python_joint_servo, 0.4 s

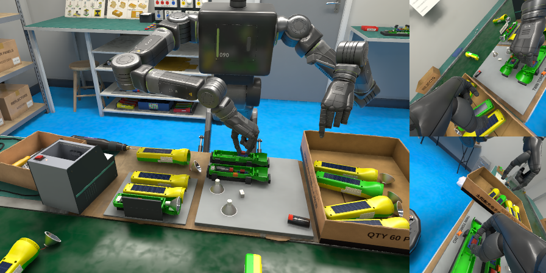R joints 79 24 -87 97 86 -53 -19, 436 47 810, 0 0 -100, 6 100 0, 5, tips 16 32 124, 16 60 126, 7 45 63, -10 43 56, -22 42 50. L joints 36 48 -11 121 59 -93 11, 458 271 914, 0 0 -100, -91 42 0, 31, tips 15 -15 124, 15 -79 125, 6 -43 74, -10 -40 66, -22 -39 60. Torso joints 231. Camera 1252 2 1322, -86 -9 -50, -10 99 1
right.servo_j([1.381, 0.425, -1.515, 1.686, 1.496, -0.919, -0.325])
right.gripper.move(0.005)
right.move_thumb(0.016, 0.032, 0.124)
right.move_index(0.016, 0.060, 0.126)
right.move_middle(0.007, 0.045, 0.063)
right.move_ring(-0.010, 0.043, 0.056)
right.move_little(-0.022, 0.042, 0.050)
left.servo_j([0.637, 0.835, -0.187, 2.116, 1.027, -1.618, 0.194])
left.gripper.move(0.031)
left.move_thumb(0.015, -0.015, 0.124)
left.move_index(0.015, -0.079, 0.125)
left.move_middle(0.006, -0.043, 0.074)
left.move_ring(-0.010, -0.040, 0.066)
left.move_little(-0.022, -0.039, 0.060)
torso.move(0.231)

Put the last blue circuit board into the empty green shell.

right.servo_j([1.377, 0.386, -1.497, 1.602, 1.606, -0.979, -0.456])
right.gripper.move(0.000)
right.move_thumb(0.016, 0.041, 0.122)
right.move_index(0.017, 0.049, 0.123)
right.move_little(-0.022, 0.041, 0.051)
left.move_thumb(0.016, -0.014, 0.124)
left.move_middle(0.006, -0.043, 0.073)
left.move_little(-0.021, -0.039, 0.060)
